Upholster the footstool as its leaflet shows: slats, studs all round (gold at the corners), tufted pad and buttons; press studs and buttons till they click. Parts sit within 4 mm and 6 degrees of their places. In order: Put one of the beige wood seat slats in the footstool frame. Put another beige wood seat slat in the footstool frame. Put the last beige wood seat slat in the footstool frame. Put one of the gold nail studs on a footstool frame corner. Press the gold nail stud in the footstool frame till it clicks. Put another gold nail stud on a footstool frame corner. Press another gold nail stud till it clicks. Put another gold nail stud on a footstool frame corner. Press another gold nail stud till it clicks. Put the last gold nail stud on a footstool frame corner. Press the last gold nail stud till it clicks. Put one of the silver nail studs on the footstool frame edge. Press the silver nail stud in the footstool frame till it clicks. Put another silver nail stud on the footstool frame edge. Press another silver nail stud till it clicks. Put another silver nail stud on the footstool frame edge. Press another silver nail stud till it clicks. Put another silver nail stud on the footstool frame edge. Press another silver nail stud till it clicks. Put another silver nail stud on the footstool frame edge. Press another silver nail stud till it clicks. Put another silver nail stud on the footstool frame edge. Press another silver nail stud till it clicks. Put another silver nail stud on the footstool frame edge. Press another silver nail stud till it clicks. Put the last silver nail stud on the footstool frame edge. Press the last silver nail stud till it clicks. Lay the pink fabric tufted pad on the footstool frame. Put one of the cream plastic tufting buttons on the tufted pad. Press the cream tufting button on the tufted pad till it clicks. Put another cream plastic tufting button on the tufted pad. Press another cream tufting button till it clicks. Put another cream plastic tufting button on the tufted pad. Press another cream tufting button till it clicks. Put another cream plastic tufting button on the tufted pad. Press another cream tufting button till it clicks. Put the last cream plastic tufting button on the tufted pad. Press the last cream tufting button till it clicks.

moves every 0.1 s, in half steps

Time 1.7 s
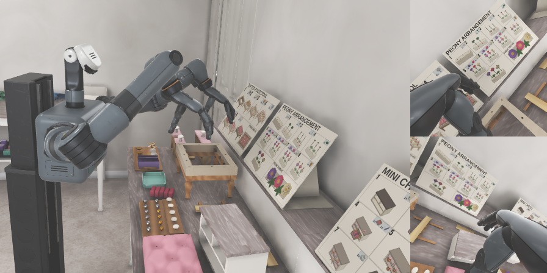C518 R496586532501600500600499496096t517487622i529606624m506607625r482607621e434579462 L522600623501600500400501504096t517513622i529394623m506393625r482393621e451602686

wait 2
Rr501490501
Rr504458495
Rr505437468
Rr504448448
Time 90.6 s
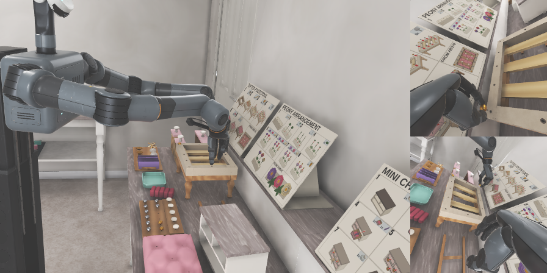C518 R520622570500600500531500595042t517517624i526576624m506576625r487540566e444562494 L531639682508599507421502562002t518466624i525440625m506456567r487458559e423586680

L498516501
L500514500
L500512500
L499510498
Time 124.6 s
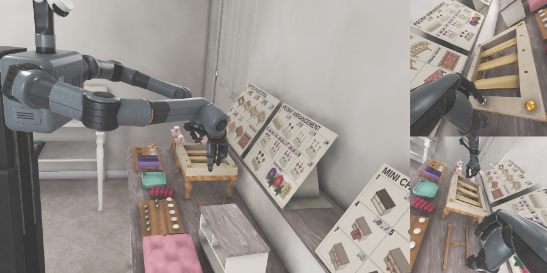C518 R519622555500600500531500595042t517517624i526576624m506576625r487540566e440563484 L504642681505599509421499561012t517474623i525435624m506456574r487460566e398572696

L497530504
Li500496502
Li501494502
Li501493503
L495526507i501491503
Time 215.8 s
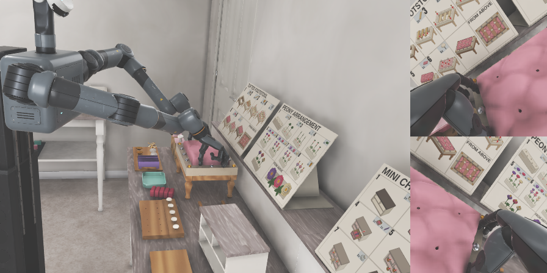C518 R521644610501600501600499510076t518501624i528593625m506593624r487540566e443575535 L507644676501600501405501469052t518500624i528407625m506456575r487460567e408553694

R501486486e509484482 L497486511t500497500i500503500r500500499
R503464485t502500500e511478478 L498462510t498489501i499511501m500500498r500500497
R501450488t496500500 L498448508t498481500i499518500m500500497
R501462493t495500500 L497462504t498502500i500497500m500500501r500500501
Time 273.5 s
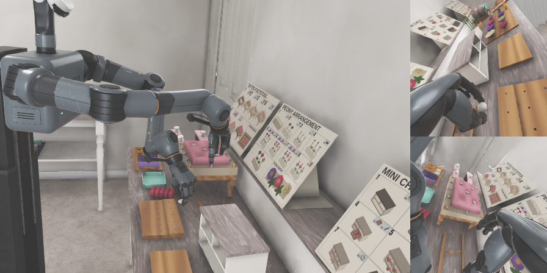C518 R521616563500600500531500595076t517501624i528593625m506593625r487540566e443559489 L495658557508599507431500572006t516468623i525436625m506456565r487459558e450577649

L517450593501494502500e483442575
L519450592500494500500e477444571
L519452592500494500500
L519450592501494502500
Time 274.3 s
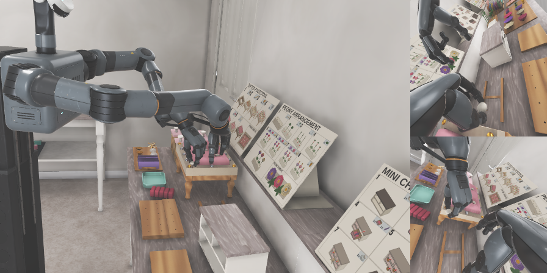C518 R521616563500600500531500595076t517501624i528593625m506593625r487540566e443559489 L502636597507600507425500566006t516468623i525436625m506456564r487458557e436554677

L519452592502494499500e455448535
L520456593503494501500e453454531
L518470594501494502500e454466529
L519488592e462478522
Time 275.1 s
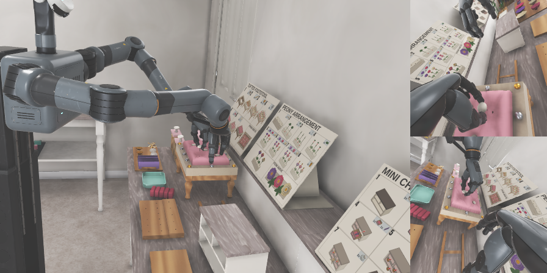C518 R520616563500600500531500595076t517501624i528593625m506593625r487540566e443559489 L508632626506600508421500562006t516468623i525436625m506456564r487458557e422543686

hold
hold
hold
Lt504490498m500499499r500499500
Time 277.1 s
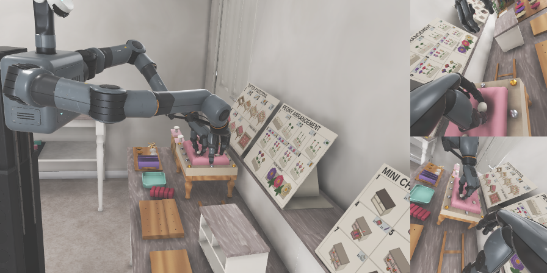C518 R520616563500600500531500595076t517501624i528593625m506593625r487540566e443559489 L508638626507600505421502562007t516469623i525435625m506455563r486457557e423547686

Lt501502500i500499500
Lt501502501i500498500
Lt500504501i500498500
L500500500t501509501i501494500m500500502r500501502
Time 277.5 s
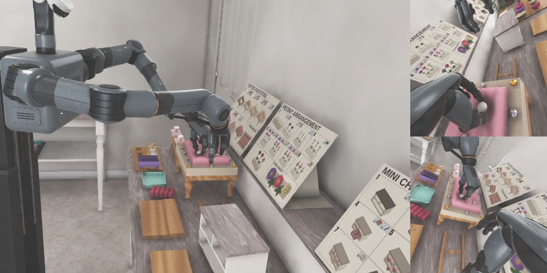C518 R520616563500600500531500595076t517501624i528593625m506593625r487540566e443559489 L508638626507600505421502562008t517469623i525434625m506455563r486457557e423547686

L500490500t501511500i501493500m500501506r500501505
L499480503501500502500t500511500i501492500m500500507r500501505
L493484513506498508500t499505499i500498500m500500506r500501506
L483492520512498514500t500499500i500503500m500500506r500501505
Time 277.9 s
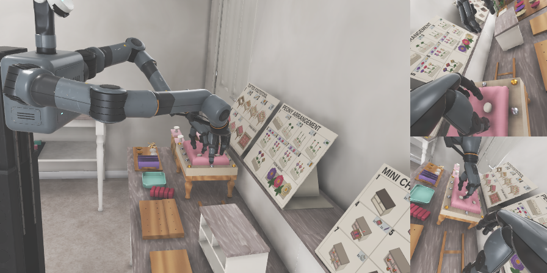C518 R521616563500600500531500595076t517501624i528593625m506593625r487540566e443559489 L507635627504600507421499561022t517480623i526427625m506455570r487459562e423544686

L484500517513498516500t500497500r500501504
L489506510512500514500m500501503
L496516505506500508500r500500501
L500522500m500500501
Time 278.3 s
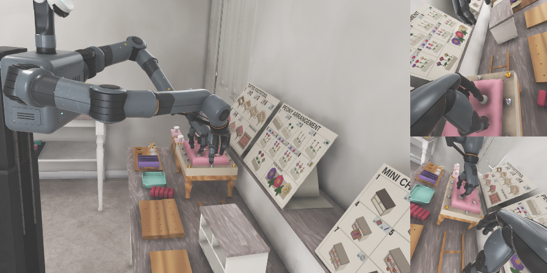C518 R520616563500600500531500595076t517501624i528593625m506593625r487540566e443559489 L504637630495599514421487560017t517477623i526430625m506456574r487460566e424543685

L500524500
L497526504
L496524505i500496502
Li501494502
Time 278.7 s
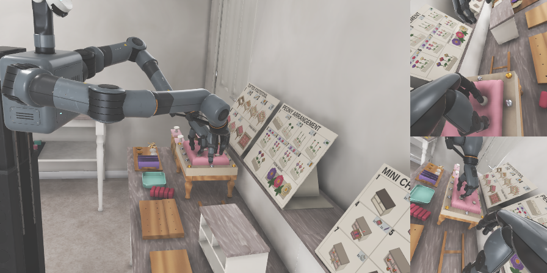C518 R520616562500600500531499595076t517501624i528593625m506593625r487540566e442559489 L505638629496599513421489560015t517477623i525435623m506456575r487460566e425544684

L497524506503500505500i501493503
L495524507i501491503
Li501490503
L495522507t499502500i501487502
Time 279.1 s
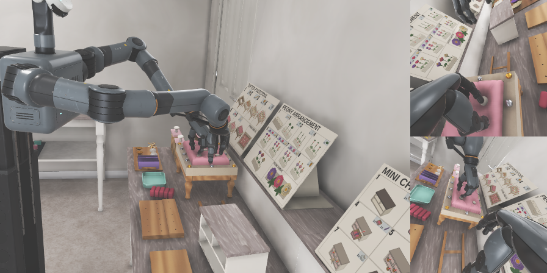C518 R520616563500600500531499595076t517501624i528593625m506593625r487540566e443559489 L505638629496599513421489560015t517477623i525435624m506456575r487460566e425544684

L495508507t500508500i502479502
L495490507t500513500i503471500
L491464516t500512500i503469499e476476510
L482440530t500508500e456466519
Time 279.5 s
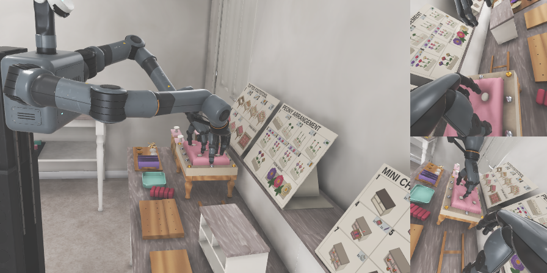C518 R521617563500600500531500595076t517501624i528593625m506593625r487540566e443559489 L503633633494599514421487560042t517489624i528405624m506456575r487460566e423541685

L463432546i500503500e434468528
L450436560i499512501
L452444564i499512501
L459452560
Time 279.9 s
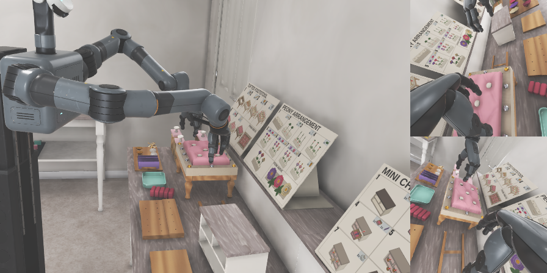C518 R520616563500600500531500595076t517501624i528593625m506593625r487540566e443559489 L493619645495599514421487560040t517492624i527415625m506456575r487460566e407536692

L472464544
L481476528i500501500
L490488512
hold
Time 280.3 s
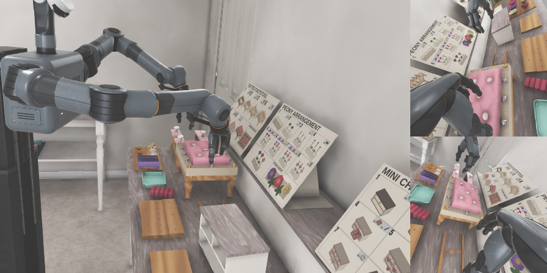C518 R520616563500600500531500595076t517501624i528593625m506593625r487540566e443559489 L490615650494599514421487560039t517491624i527416625m506456575r487460566e397535694

L500498500
hold
hold
hold
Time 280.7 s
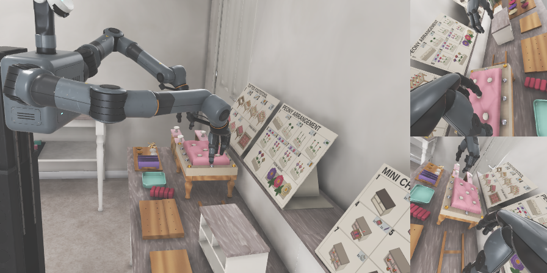C518 R521616563500600500531500595076t517501624i528593625m506593625r487540566e443559489 L490615650494599514421486560039t517491624i527416625m506456575r487460566e398535694

hold
hold
hold
hold
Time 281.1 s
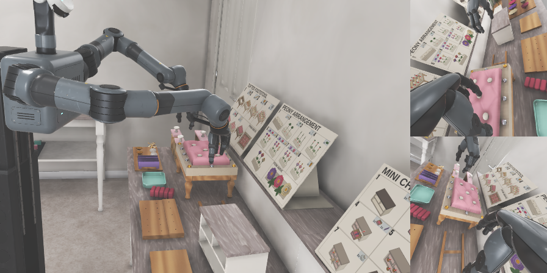C518 R520616563500600500531500595076t517501624i528593625m506593625r487540566e443559489 L490615650494599514421486560039t517491624i527416625m506456575r487460566e398535694

hold
hold
hold
hold
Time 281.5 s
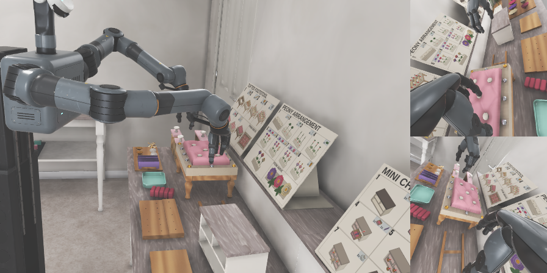C518 R521616563500600500531500595076t517501624i528593625m506593625r487540566e443559489 L490615650494599514421486560039t517491624i527416625m506456575r487460566e398535694

done
